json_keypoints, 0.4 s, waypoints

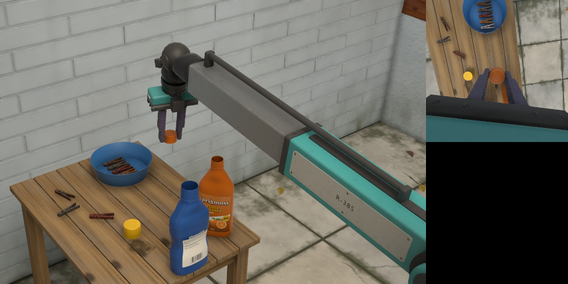R 943 -18 987, 20 -6 -98, -29 -96 0, 38. Camera -307 836 1887, 66 -54 -52, -62 -79 3
{"arm": {"points": [918.2, -10.8, 1104.0, 951.0, 9.8, 986.7, 934.2, -46.2, 986.7]}}

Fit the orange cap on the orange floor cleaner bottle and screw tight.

{"arm": {"points": [818.2, -36.1, 1140.4, 849.1, -19.8, 1023.0, 834.8, -66.0, 1022.8]}}
